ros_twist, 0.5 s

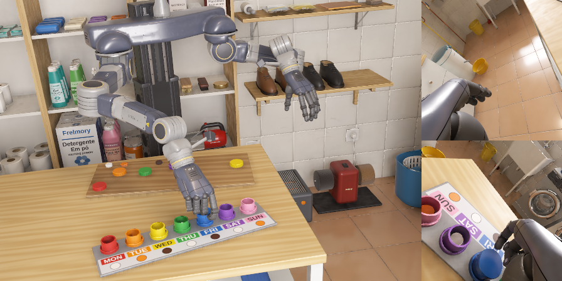R 728 -222 29, 0 0 -100, 100 7 0, 31, tips 15 15 108, 16 76 108, 6 44 63, -10 43 57, -22 41 52. L 463 279 112, 0 0 -100, -100 1 0, 96, tips 15 12 123, 21 -106 124, 4 -106 125, -13 -107 122, -28 -104 102. Base. Camera 1666 -649 691, -82 41 -40, 47 88 -7

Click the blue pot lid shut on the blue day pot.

right_twist: {linear: {x: 0.056, y: 0.006, z: 0.011}, angular: {x: 0.00, y: 0.00, z: 0.00}}
right_gripper: {position: 0.031}
right_thumb: {thumb_x: 0.000, thumb_y: 0.003, thumb_z: -0.004}
right_index: {index_x: 0.000, index_y: -0.001, index_z: -0.002}
right_middle: {middle_x: 0.000, middle_y: -0.001, middle_z: 0.014}
right_ring: {ring_x: 0.000, ring_y: -0.001, ring_z: 0.008}
right_little: {little_x: 0.000, little_y: 0.001, little_z: 0.006}
left_twist: {linear: {x: 0.000, y: 0.000, z: 0.000}, angular: {x: 0.00, y: 0.00, z: 0.00}}
left_gripper: {position: 0.096}
left_thumb: {thumb_x: 0.000, thumb_y: 0.000, thumb_z: 0.000}
left_index: {index_x: 0.000, index_y: 0.000, index_z: 0.000}
left_middle: {middle_x: 0.000, middle_y: 0.000, middle_z: 0.000}
left_ring: {ring_x: 0.000, ring_y: 0.000, ring_z: 0.000}
left_little: {little_x: 0.000, little_y: 0.000, little_z: 0.000}
cmd_vel: {linear: {x: 0.000, y: 0.000}, angular: {z: 0.000}}
